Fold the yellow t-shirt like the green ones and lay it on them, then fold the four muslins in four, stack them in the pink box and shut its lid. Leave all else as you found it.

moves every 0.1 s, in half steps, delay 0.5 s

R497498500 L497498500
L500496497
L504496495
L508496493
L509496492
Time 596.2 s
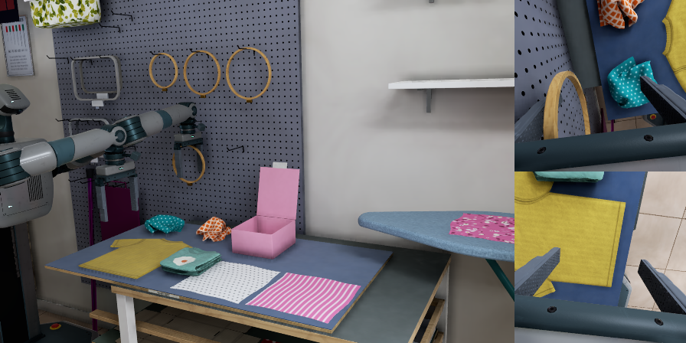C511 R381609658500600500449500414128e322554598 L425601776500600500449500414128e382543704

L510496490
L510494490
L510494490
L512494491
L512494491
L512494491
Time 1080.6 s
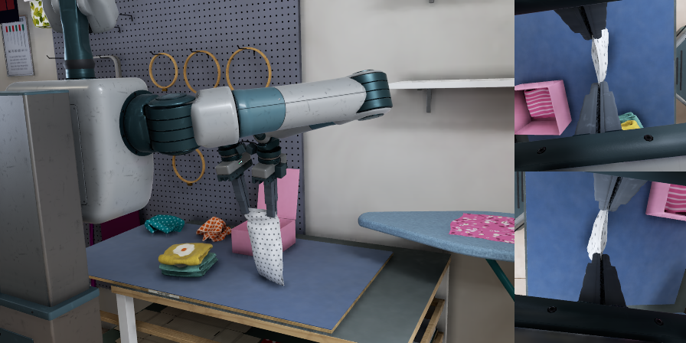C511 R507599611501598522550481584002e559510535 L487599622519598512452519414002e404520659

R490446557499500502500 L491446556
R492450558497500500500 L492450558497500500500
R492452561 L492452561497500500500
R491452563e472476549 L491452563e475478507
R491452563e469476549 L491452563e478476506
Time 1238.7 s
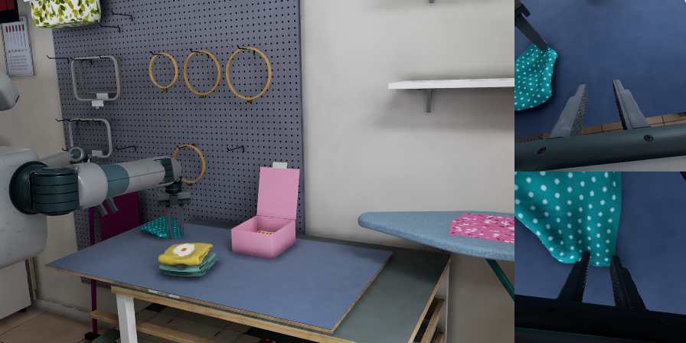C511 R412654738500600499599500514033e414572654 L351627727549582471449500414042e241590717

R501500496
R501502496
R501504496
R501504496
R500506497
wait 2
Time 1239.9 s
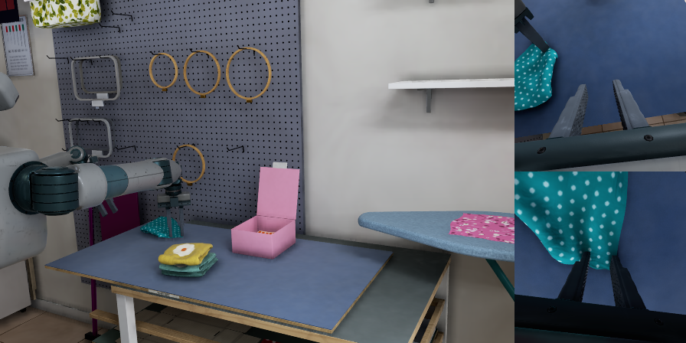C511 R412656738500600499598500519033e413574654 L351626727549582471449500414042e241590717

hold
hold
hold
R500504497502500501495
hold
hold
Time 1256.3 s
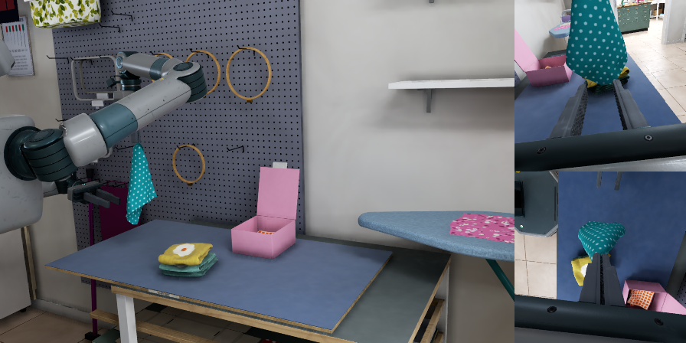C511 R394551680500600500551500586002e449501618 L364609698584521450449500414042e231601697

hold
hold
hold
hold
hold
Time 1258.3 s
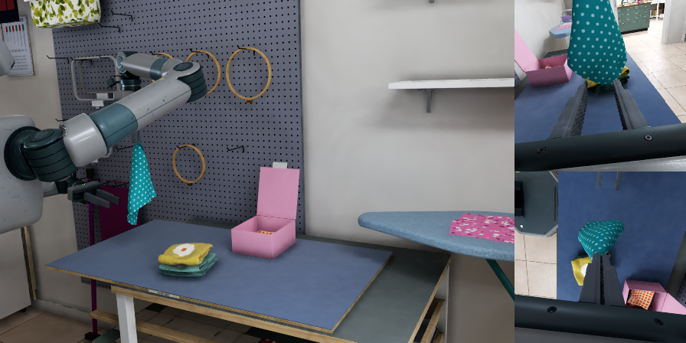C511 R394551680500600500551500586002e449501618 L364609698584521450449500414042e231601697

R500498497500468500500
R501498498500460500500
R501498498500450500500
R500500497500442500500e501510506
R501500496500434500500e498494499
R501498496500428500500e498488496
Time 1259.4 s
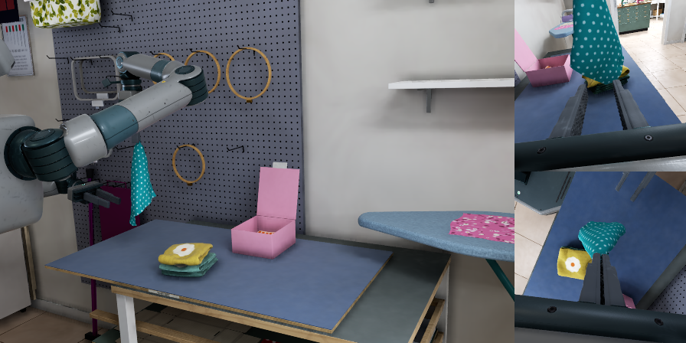C511 R394551680500600499510501600002e449503619 L364609698584521450449500414042e231601697

R500498497500404500500e499506504
R500498497500404500500e498496499
R501498498500404500500e498494499
R500498497500408500500
R500498497502410501500e501512506
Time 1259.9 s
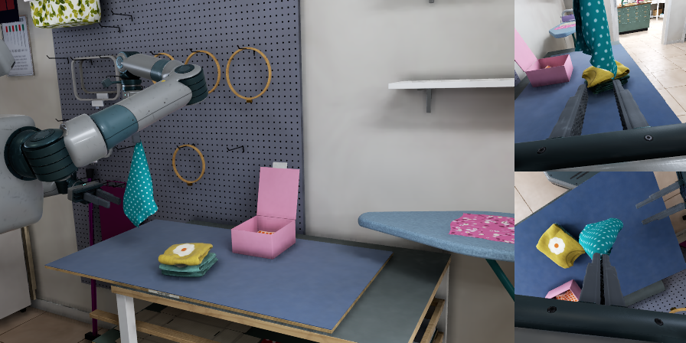C511 R394551680500600499455500589002e449503619 L364609698584521450449500414042e231601697

R500500497502414501500e500500500
R502498497502418501500e500494497
R501498496500424500500
R501498496500428500500
R501498496500436500500
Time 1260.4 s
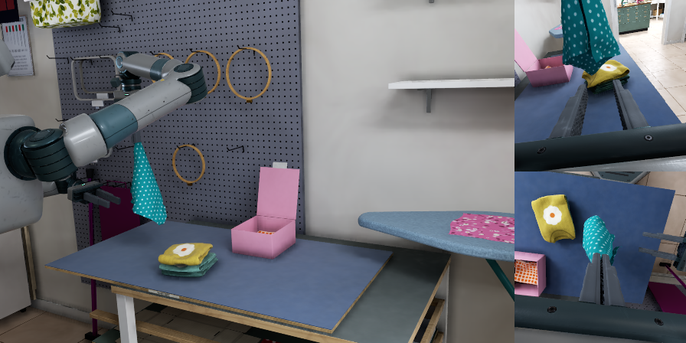C511 R394551680500600499411500545002e449502619 L364609698584521450449500414042e231601697

R501498498500444500500
R500498497500454500500e500512507
R500498497500462500500
R500498497500472500500
R500498497500480500500
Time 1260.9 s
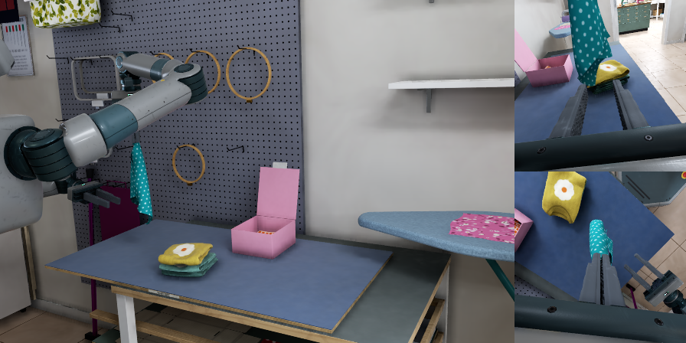C511 R394551680500600499400500494002e449502619 L364609698584521450449500414042e231601697

hold
hold
hold
hold
hold
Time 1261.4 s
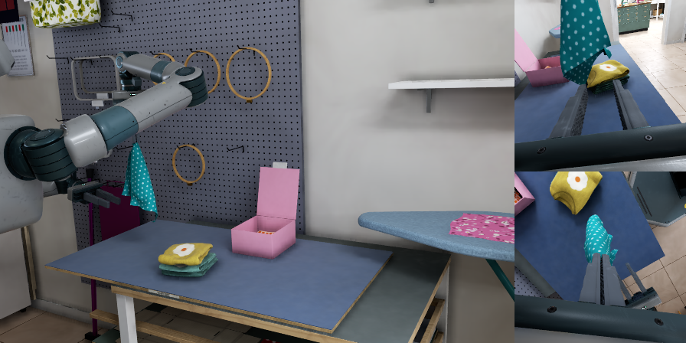C511 R394551680500600499406500467002e449504620 L364609698584521450449500414042e231601697

hold
hold
hold
hold
hold
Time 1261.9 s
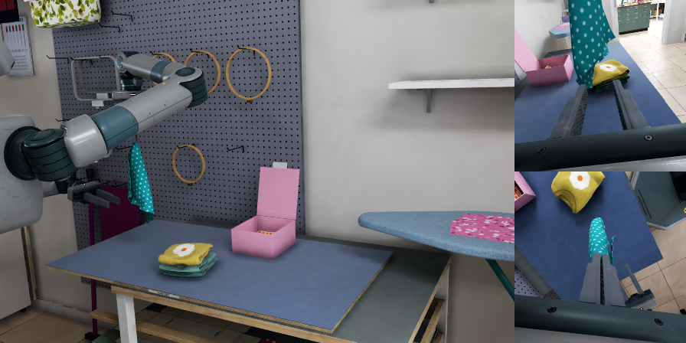C511 R394551680500600499407500464002e449505620 L364609698584521450449500414042e231601697

hold
hold
hold
hold
hold
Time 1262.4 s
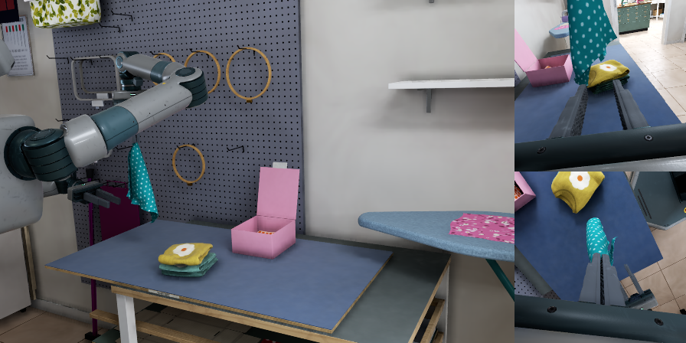C511 R394551680500600499407500464002e449505620 L364609698584521450449500414042e231601697

hold
hold
hold
hold
hold
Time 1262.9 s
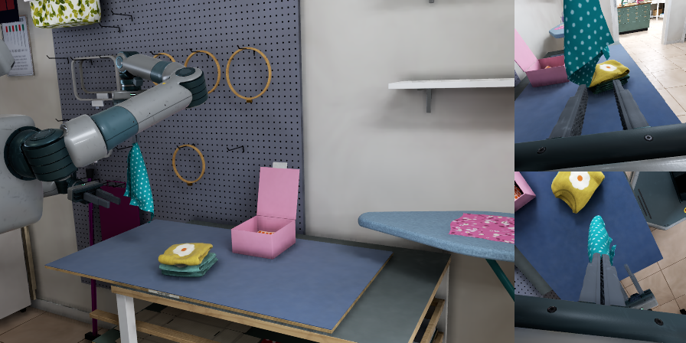C511 R394551680500600499407500464002e449505620 L364609698584521450449500414042e231601697

hold
hold
hold
hold
hold
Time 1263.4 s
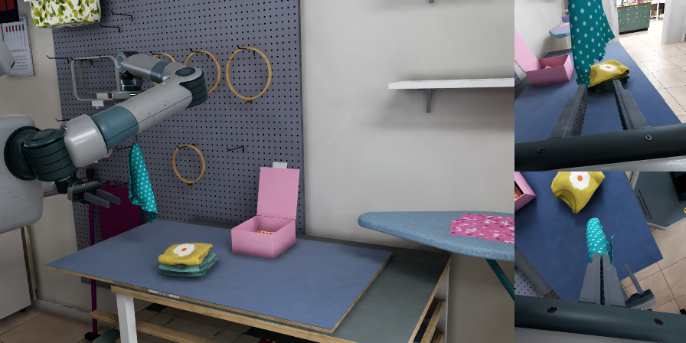C511 R394551680500600499407500464002e449505620 L364609698584521450449500414042e231601697

hold
hold
hold
hold
hold
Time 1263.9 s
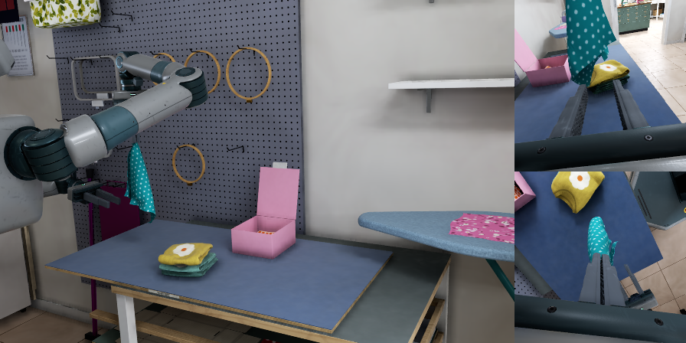C511 R394551680500600499407500464002e449505620 L364609698584521450449500414042e231601697

hold
hold
hold
hold
hold
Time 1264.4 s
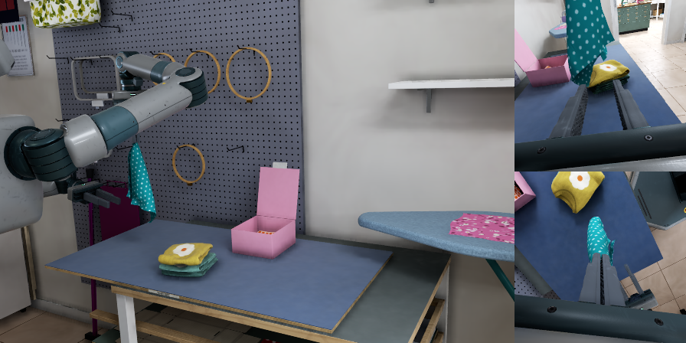C511 R394551680500600499407500464002e449505620 L364609698584521450449500414042e231601697

hold
hold
hold
hold
hold
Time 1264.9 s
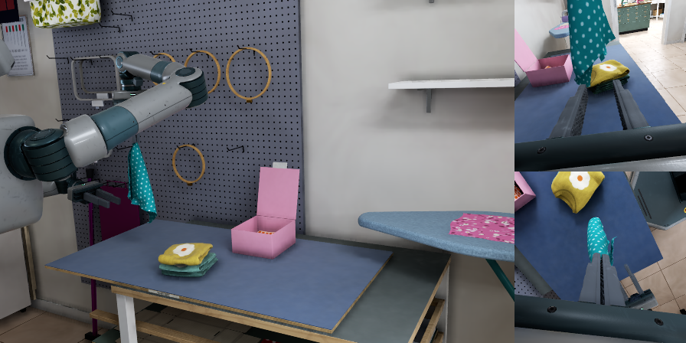C511 R394551680500600499407500464002e449505620 L364609698584521450449500414042e231601697

hold
hold
hold
hold
hold
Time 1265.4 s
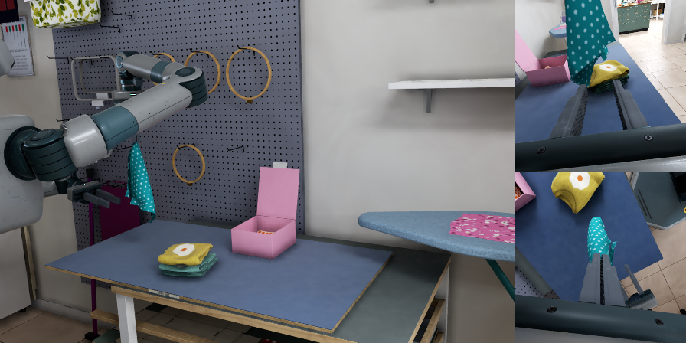C511 R394551680500600499407500464002e449505620 L364609698584521450449500414042e231601697

hold
hold
hold
hold
hold
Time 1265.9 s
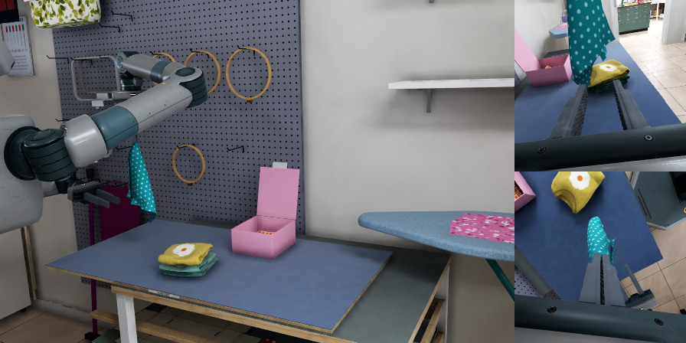C511 R394551680500600499407500464002e449505620 L364609698584521450449500414042e231601697

hold
hold
hold
hold
hold
hold
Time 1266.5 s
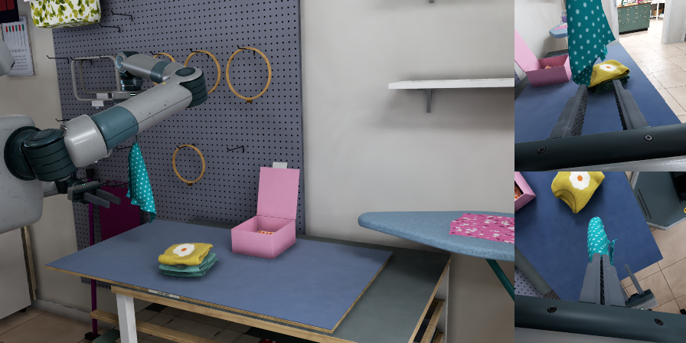C511 R394551680500600499407500464002e449505620 L364609698584521450449500414042e231601697

hold
hold
hold
hold
hold
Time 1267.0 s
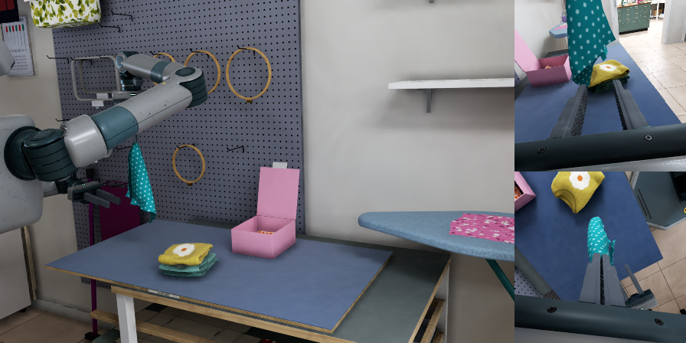C511 R394551680500600499407500464002e449505620 L364609698584521450449500414042e231601697

hold
hold
hold
hold
hold
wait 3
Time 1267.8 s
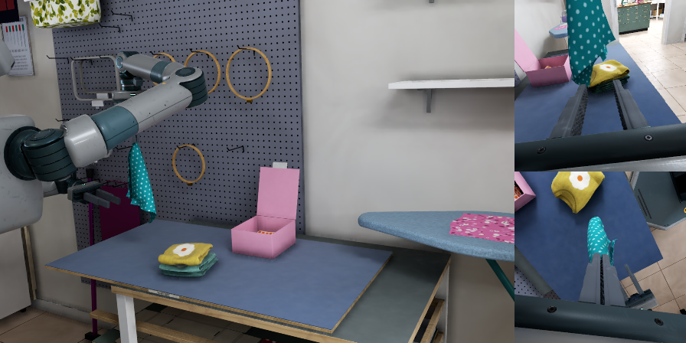C511 R394551680500600499407500464002e449505620 L364609698584521450449500414042e231601697

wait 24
R501498496500506500500 L502496497
R501500496500514500500 L502496497500498500500
R501500496503520500500 L504494498
R500498497503526500500 L502492497
R500498497503530500500 L501490498500498500500
R500498497500532500500e497490498 L503490500
R500498497500534500500 L503490500500498500500
R501498498500536500500 L504490498498498499500
R500498497500540500500 L504488498
R500498497500542500500 L504488498498496499500
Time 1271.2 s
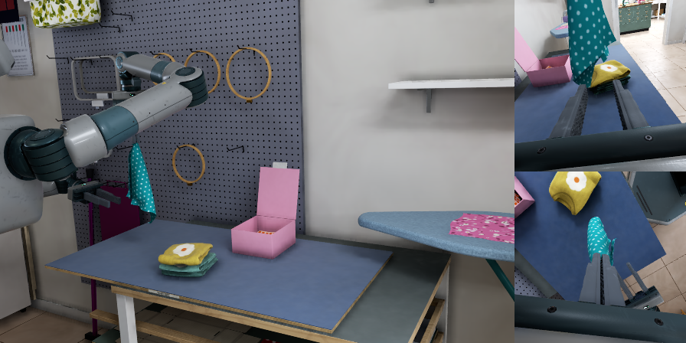C511 R394551680500600500404500472002e450504620 L365608698584521450449500414042e231601697

R500498497500544500500 L504488498
R501498498502544501500 L504488498501496498500
R501498498503544500500e499490494 L504488498
R502498497501546498500 L504486498501498498500
R501498496500546500500 L506486499500496500500
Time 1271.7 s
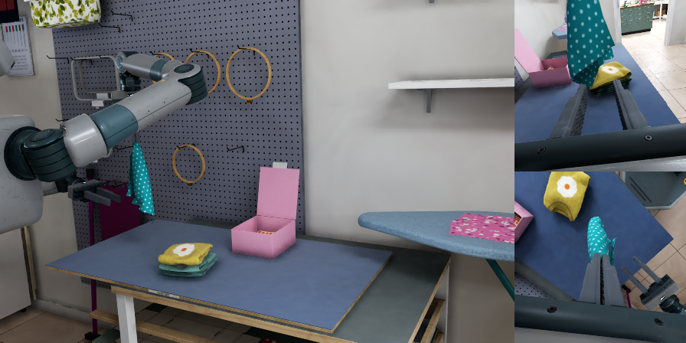C511 R394551680500600500400500495002e449502619 L365607698585520451450500413042e230601697

R500498497500546500500 L503486500
R500500497500546500500e496486495 L503488500498496499500
R501500496500546500500 L504488498
R501498496500546500500 L504488498
R501498496500544500500 L504488498500498500500e501494506
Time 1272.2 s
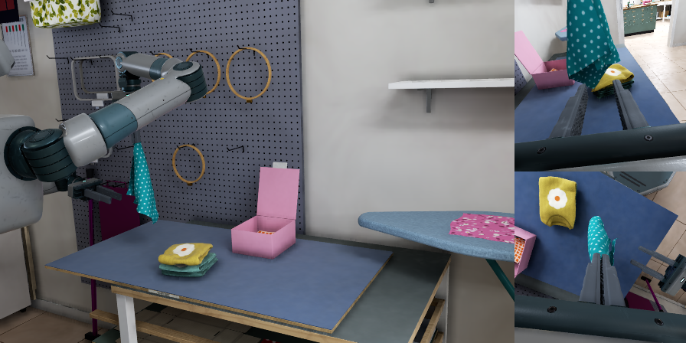C511 R394551681501600500403500524002e449500618 L366605698586519453452500412042e230601697

R500498497500542500500 L504488498500498500500e501492506
R500498497500540500500 L504488498500496500500e499494504
R500498497500538500500 L504488498e500496503
R500498497500536500500 L504488498500498497500e503498502
R500498497500534500500 L504490498500498497500e503500502
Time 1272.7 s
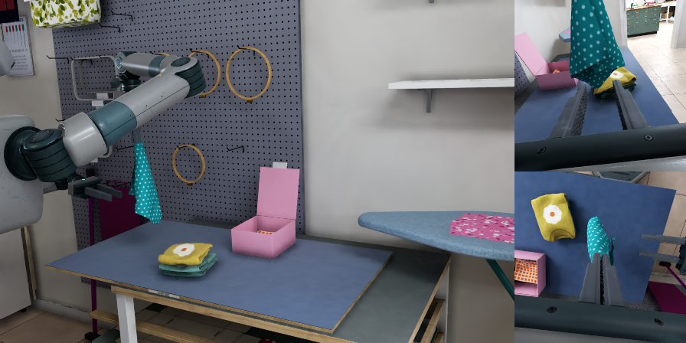C511 R394551680501600500415501553002e448497617 L367603699587519455454500411042e230600697

R501498498502532501500 L504490498e504500501
R501498498502528501500 L503492500500498500500e504500501
R502498497500524500500 L503492500500498500500
R501498496500518500500 L502494497
hold
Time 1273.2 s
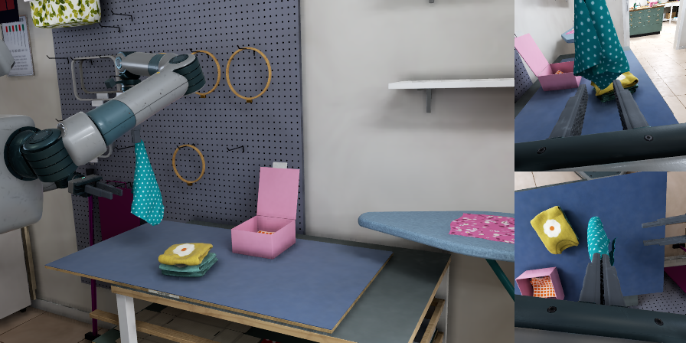C511 R394551680501600499432501573002e448495616 L367601699588518456456500410042e229599698

hold
hold
hold
hold
hold
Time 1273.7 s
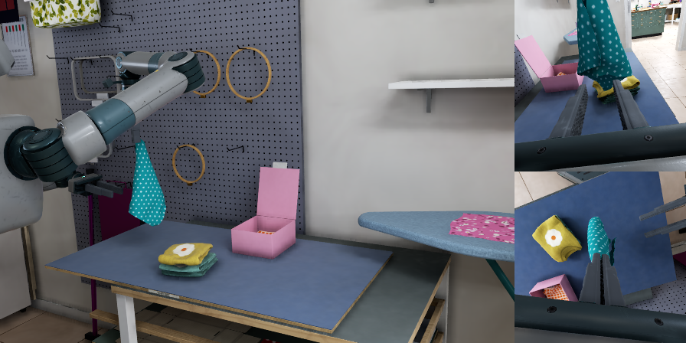C511 R394551680500600500447500584002e447494615 L368599699589518457457500410042e229599698

hold
hold
hold
hold
hold
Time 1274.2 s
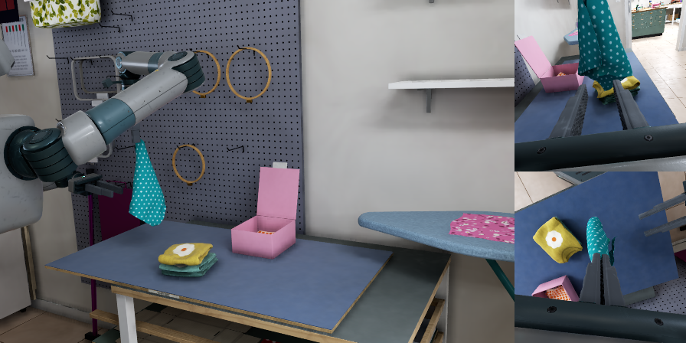C511 R394551680500600500448500586002e447494615 L368599699589517457457500410042e229599698

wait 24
L503496492500496500500
L508494486500492500500
L513492479500488500500
L518490476501486498497
L522488474501484498500
L526488472500482497500
L530490473500480497500
L535490473500478497500
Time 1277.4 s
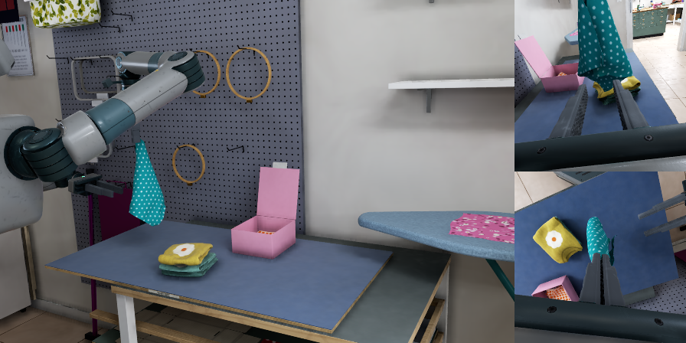C511 R394551680500600500448500586002e447494615 L368599699589517458457500409042e229599698

L538492476500480497500e515480521
L541492475500484497500
L544494478500486497500
L547494480500488497500
L546494484500490497500
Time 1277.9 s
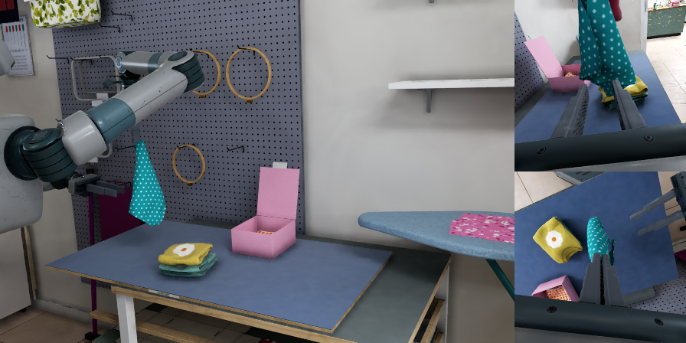C511 R394551680500600500448500586002e447494615 L373598694593517469468500405039e227598698

L544496488500492497500
L543498489500492500500
L536498492500494500500
L526498495500494500500
hold
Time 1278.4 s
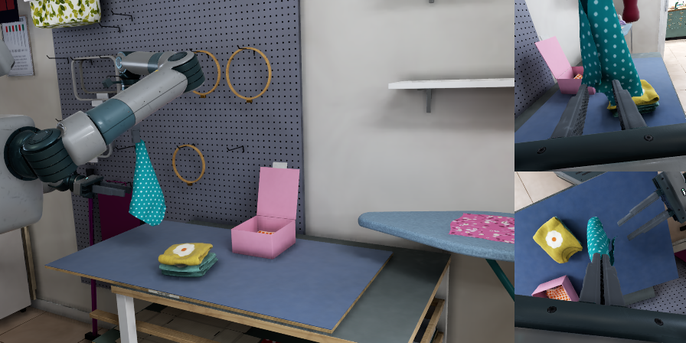C511 R394551680500600500448500586002e447494615 L381597690597515480479500402039e231596701

hold
hold
hold
hold
L500498497500500500490
